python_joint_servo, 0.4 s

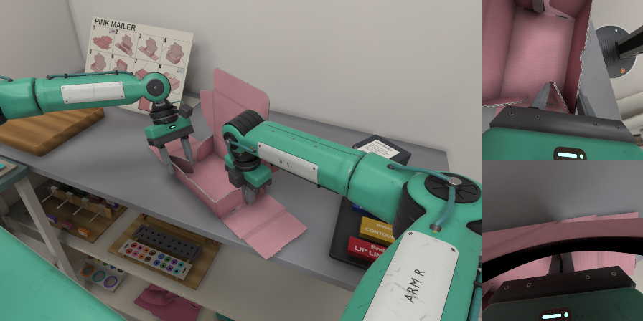R joints 91 12 -99 88 -97 82 -86, 607 29 873, 14 -4 -99, -30 -95 0, 2. L joints 81 52 -83 96 106 -80 -66, 587 230 900, -12 -38 -91, -95 32 -1, 50. Torso joints 567. Base. Camera 99 -220 1423, 69 38 -61, 51 -86 4
right.servo_j([1.594, 0.206, -1.721, 1.531, -1.690, 1.436, -1.494])
right.gripper.move(0.002)
left.servo_j([1.421, 0.906, -1.451, 1.682, 1.853, -1.401, -1.157])
left.gripper.move(0.050)
torso.move(0.567)
base.move(0.000, 0.000, 0.000)

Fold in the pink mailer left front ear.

right.servo_j([1.585, 0.204, -1.727, 1.525, -1.690, 1.430, -1.503])
right.gripper.move(0.000)
left.servo_j([1.502, 0.928, -1.442, 1.601, 1.919, -1.489, -1.210])
left.gripper.move(0.034)
torso.move(0.565)
